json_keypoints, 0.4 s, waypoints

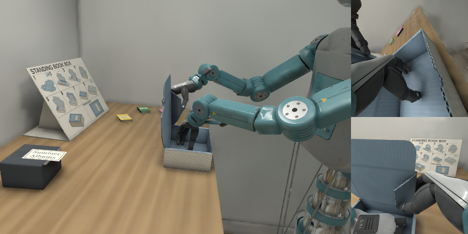R 630 -99 145, 12 63 -77, 98 -18 0, 35, tips 14 21 125, 21 71 125, 4 70 125. L 573 -39 17, 13 4 -99, -38 92 -1, 66, tips 14 -8 124, 21 -87 125, 4 -90 125. Base. Camera 601 870 439, 2 -95 -32, -100 -5 8
{"right": {"points": [616.6, -174.3, 237.0, 603.5, -93.9, 144.7, 657.3, -103.4, 144.9], "thumb": [14.1, 20.6, 124.7], "index": [21.3, 70.5, 125.0], "middle": [3.9, 69.8, 125.1]}, "left": {"points": [557.3, -44.2, 136.3, 556.5, 0.3, 16.9, 589.1, -78.9, 17.9], "thumb": [13.8, -7.7, 124.0], "index": [20.7, -86.6, 124.9], "middle": [4.0, -90.2, 125.2]}, "base": [0.0, 0.0, 0.000]}

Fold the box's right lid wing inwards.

{"right": {"points": [616.1, -165.9, 235.0, 604.6, -85.8, 142.8, 655.2, -94.9, 142.9], "thumb": [14.7, 19.2, 123.7], "index": [21.3, 64.3, 125.0], "middle": [3.9, 65.3, 125.3]}, "left": {"points": [555.9, -40.8, 125.5, 554.1, 7.0, 6.4, 588.1, -77.0, 6.7], "thumb": [14.7, -3.8, 124.1], "index": [21.4, -89.4, 125.0], "middle": [4.0, -89.7, 125.2]}, "base": [-0.5, 0.2, 0.000]}
